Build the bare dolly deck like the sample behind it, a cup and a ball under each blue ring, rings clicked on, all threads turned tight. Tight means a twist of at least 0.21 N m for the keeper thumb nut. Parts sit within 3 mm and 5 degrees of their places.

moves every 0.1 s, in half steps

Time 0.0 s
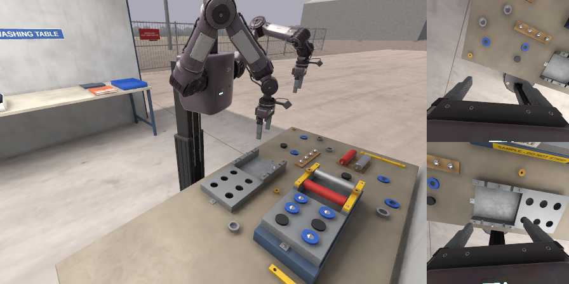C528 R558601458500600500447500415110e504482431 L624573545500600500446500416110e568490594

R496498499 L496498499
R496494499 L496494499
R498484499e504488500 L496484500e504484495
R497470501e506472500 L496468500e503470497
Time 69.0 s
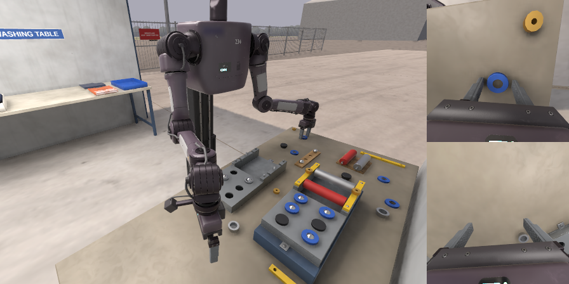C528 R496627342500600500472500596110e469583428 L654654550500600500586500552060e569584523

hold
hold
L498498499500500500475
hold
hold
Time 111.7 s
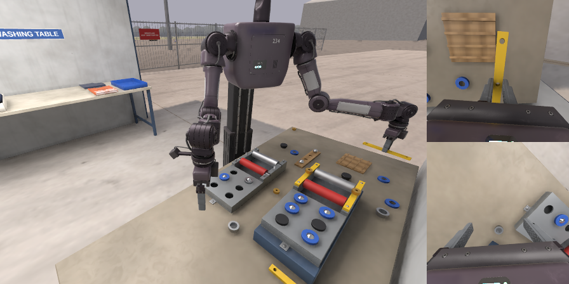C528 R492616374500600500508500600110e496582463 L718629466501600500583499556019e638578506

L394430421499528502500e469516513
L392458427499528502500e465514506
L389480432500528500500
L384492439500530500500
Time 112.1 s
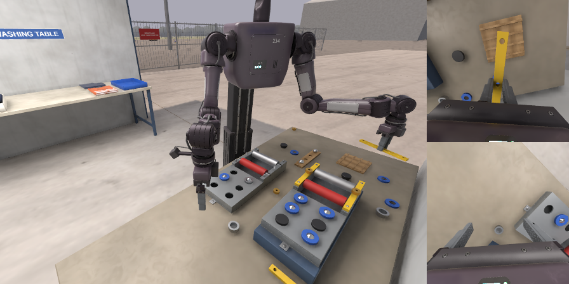C528 R492616374500600500508500600110e496582463 L698620451501600500592500540019e631582510

L380496444500530500500
L379498452500530500500
L377498457499532502500
L376498466499532502500
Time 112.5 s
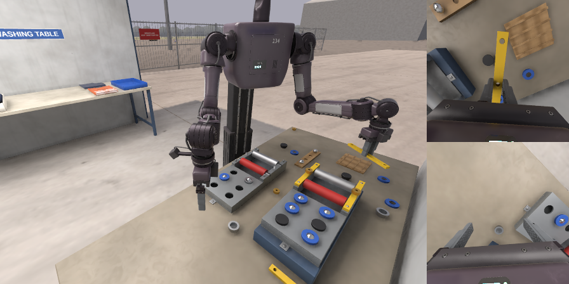C528 R492616374500600500508500600110e496582463 L668619438501600500599499514019e624584513

L374498471500532500500
L372498481500534500500e473506513
L373496488500536500500
L371498494500536500500
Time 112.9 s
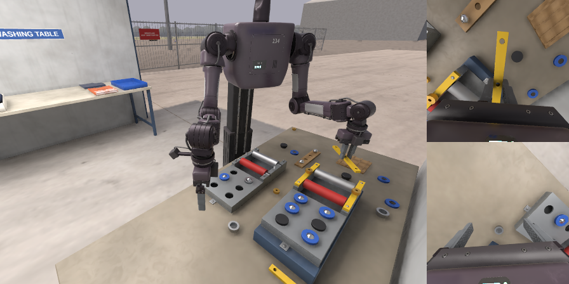C528 R492616374500600500508500600110e496582463 L640619432501600500599499489019e619585517

L373498501499536502500
L372498507499538502500
L371500515500540500500
L373502522500540500500
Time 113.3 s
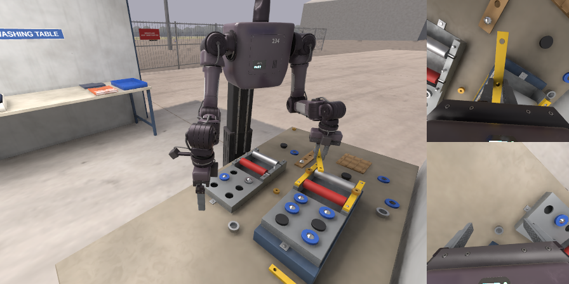C528 R492616374500600500508500600110e496582463 L612620433501600500592499461019e617586521

L377506526500540500500
L385526529500538500500
L398546530499534502500
L416554527499530502500
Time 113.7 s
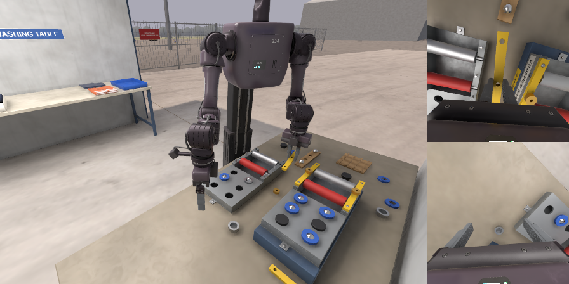C528 R492616374500600500508500600110e496582463 L586625439501600500577499437019e615586523

L435552523500524500500
L457540517500516500500
L476522512500508500500
L491508507499504502500
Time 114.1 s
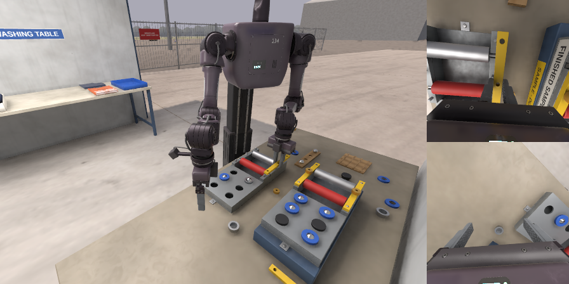C528 R492616374500600500508500600110e496582463 L575634442501600500568499427019e613586524

hold
L502498501500500500500
hold
hold
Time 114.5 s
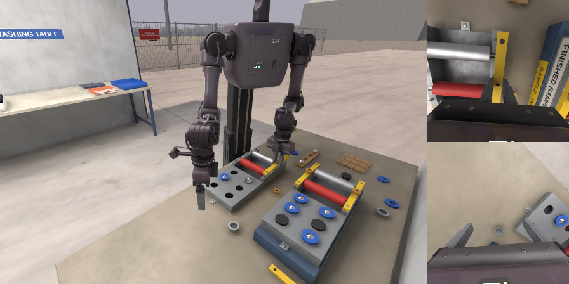C528 R492616374500600500508500600110e496582463 L575635442500600500568500426019e613586524

hold
hold
L503498503
L505498504
L505498504
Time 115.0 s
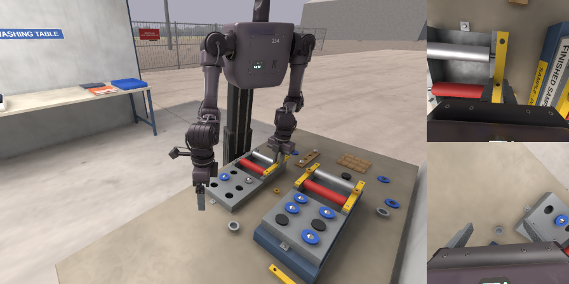C528 R492616374500600500508500600110e496582463 L575635443500600500568500427019e613586524

hold
hold
L494498509
L490500515
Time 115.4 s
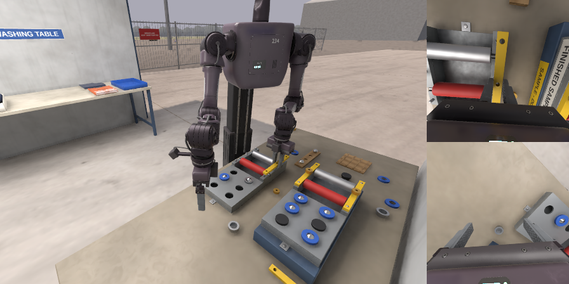C528 R492616374500600500508500600110e496582463 L574635443500600500568500427019e613586524

L490510513
L494520509
L498524506
L500522504
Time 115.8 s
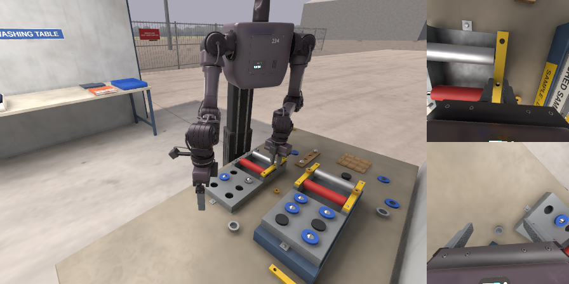C528 R492616374500600500508500600110e496582463 L573639445501600500568499427019e613586525

L501518503
L501510503
L501502503
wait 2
L501500503500500500511
hold
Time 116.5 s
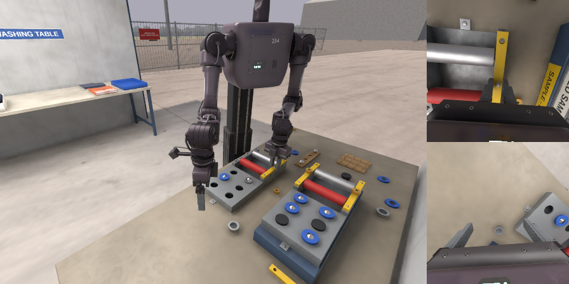C528 R492616374500600500508500600110e496582462 L573642445500600500568500427019e612586526

hold
hold
hold
hold
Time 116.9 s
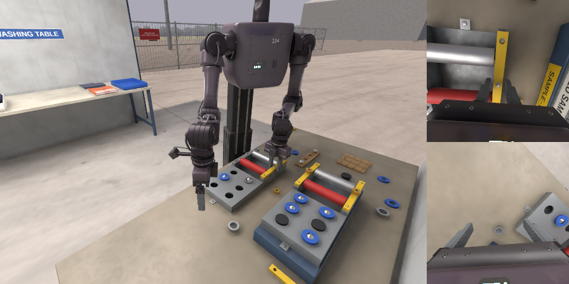C528 R492616374500600500508500600110e496582462 L573642445501600500568500427030e612586526

L501488503499504502500
L501468503499512502500
L501458503500516500500
L501458503500516500500
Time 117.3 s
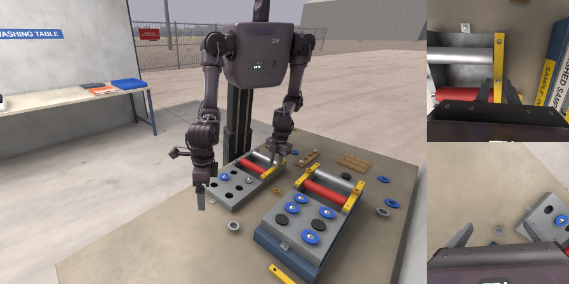C528 R492616374500600500508500600110e496582462 L573636445500600500562500422030e613586526

L501470503500510500500
L502486501
hold
hold
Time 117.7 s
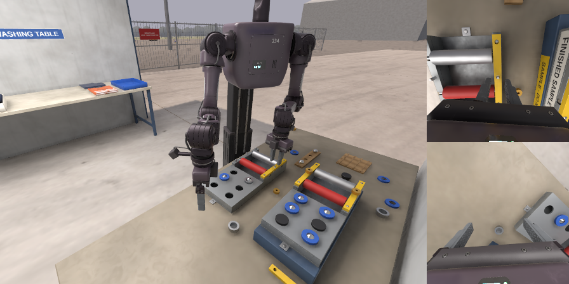C528 R492616374500600500508500600110e496582462 L573632445500600500559500419030e614586525

hold
B500499496
B499497484
B499494467
B499491451
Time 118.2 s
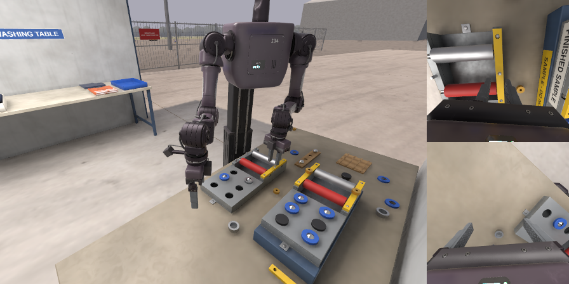C528 R484616377500600500513500599110e492582465 L569632444500600500555500416030e613586522

B498489440
B498488435
B498487435
B498488441
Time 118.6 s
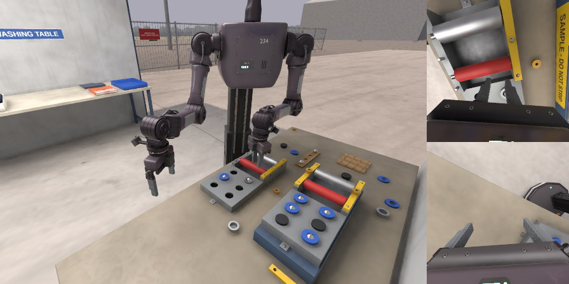C528 R452616392500600500532500595110e477582476 L547632441500600500538500407030e606586509

B498491451
B499494465
B500497482
hold
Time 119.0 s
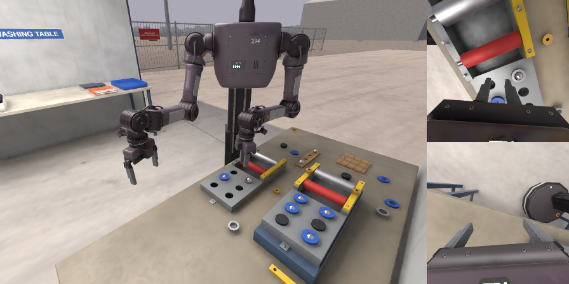C528 R435616403500600500542500591110e470582484 L535632441500600500527500404030e602586503

hold
hold
hold
L499498504
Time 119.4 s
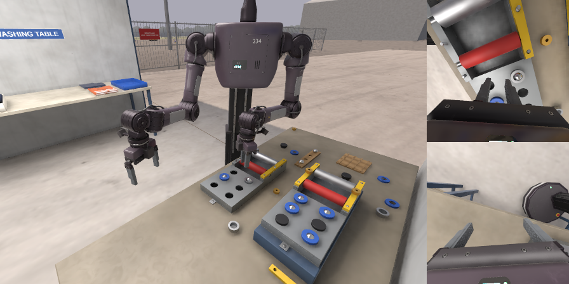C528 R436616403500600500542500591110e470582484 L536632441500600500528500404030e602586502

hold
hold
hold
L504496500500500500524
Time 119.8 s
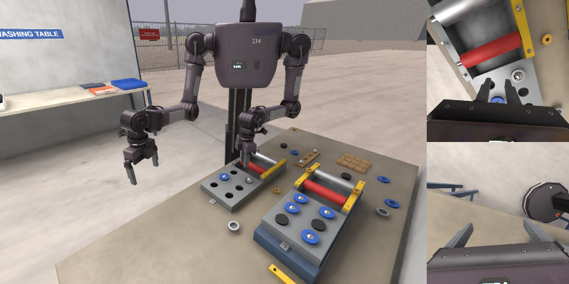C528 R436616403500600500542500591110e470582484 L536632441500600500528500404030e602586502

L514480497
L530462490500498500500
L556450479500496500500
L582448468500494500500
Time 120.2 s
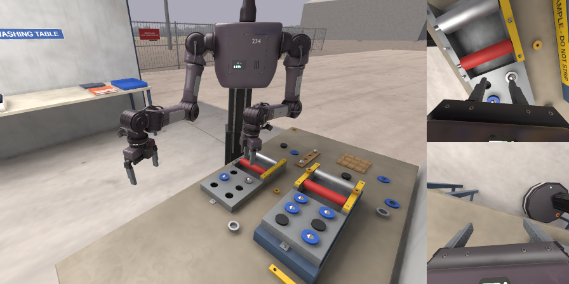C528 R435616403500600500542500591110e470582484 L542625438500600500529500404054e604586503

L602464459500492500500
L613482455500490500500
L616494452500488500500
L617498450500488500500
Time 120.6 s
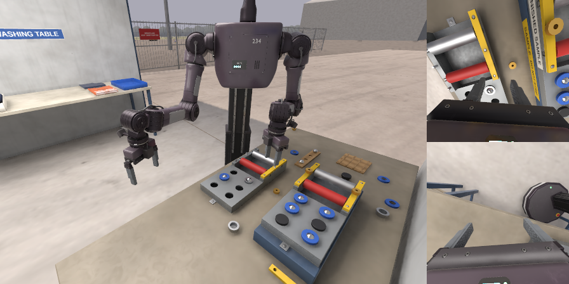C528 R436616403500600500542500591110e470582484 L563620429499600500535500406054e605585507

L616500452501490498500
L616502452499490497500
L617502450498492499500
L617500450500494500500
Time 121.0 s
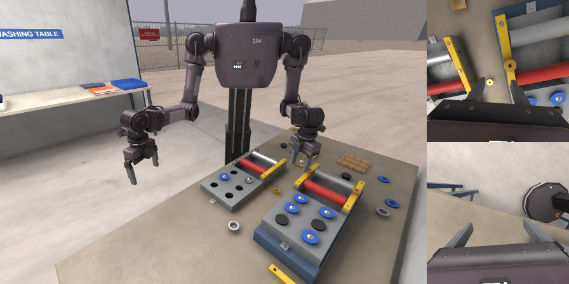C528 R436616403500600500542500591110e470582484 L591620417499600500543500410054e602586504

L616500452
L614500451
L615500449498504499500
L617498450498506499500
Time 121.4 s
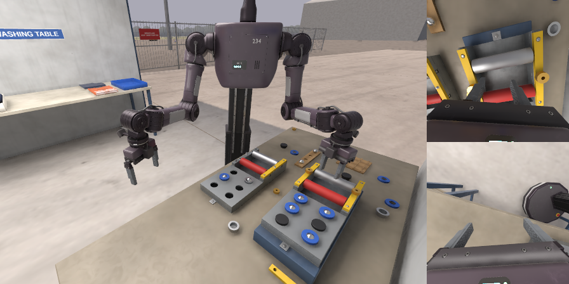C528 R436616403500600500542500591110e470582484 L617620406499600500543501410054e601585493

L616498452499508497500
L616500452499510497500
L613506450498510499500
L607514452498512499500
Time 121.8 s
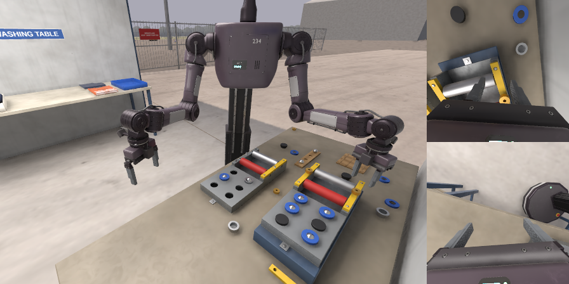C528 R436616403500600500542500591110e470582484 L642621395499600500537500407054e607581477

L594536460499512497500
L577558468499510497500
L557574475500508500500
L539576483498508499500
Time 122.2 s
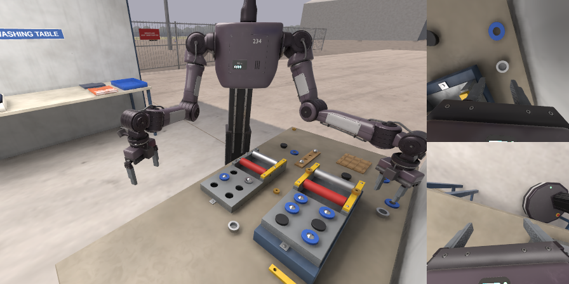C528 R436616403500600500542500591110e470582484 L658631388499600500530500405054e614575466

L521568491
L507554499
L502534501
L499520504
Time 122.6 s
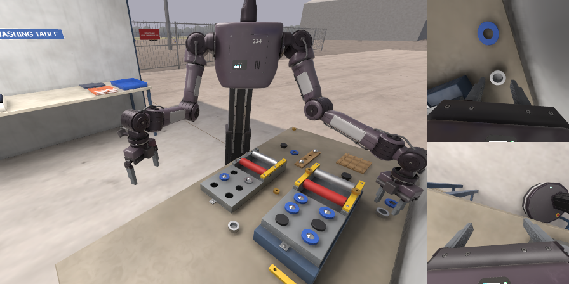C528 R436616403500600500542500591110e470582484 L663645386499600500528500404054e616572462

L497508501
hold
L499498502
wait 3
L497496503
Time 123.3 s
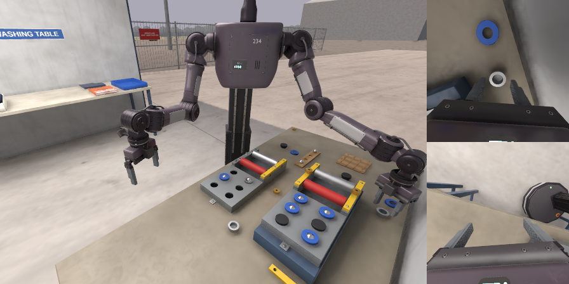C528 R436616403500600500542500591110e470582484 L663647386500600500528500404054e616572462

L495496502
hold
hold
hold
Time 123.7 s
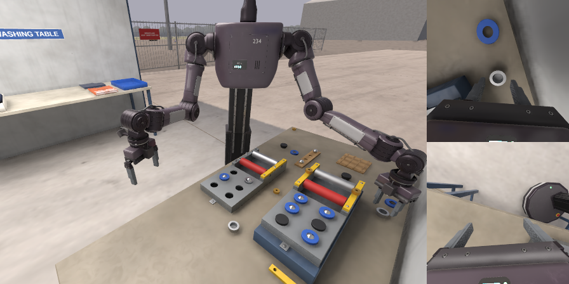C528 R436616403500600500542500591110e470582484 L662646386500600500528500404054e616572463

L501510503
L505522504
L503522503
L501518503500500500500
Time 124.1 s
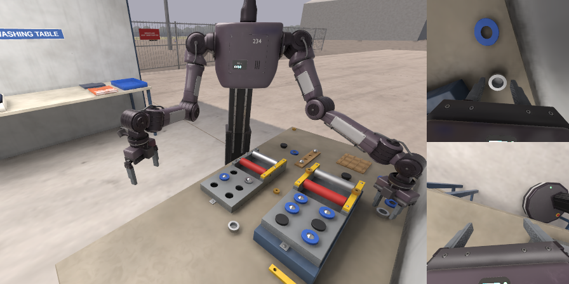C528 R436616403500600500542500591110e470582484 L663651386500600500528500404054e617571461

L499510504
hold
hold
L499498504500500500474
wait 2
